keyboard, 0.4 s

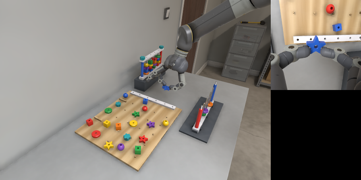R 170 459 787, -26 96 -5, -79 -18 58, 19, tips 0 -23 158, 30 102 173, 0 19 160, -30 102 173. Base. Camera 595, 0 52 85, 100 -1 0

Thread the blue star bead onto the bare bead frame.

> d86 r21 s21 q9 x14
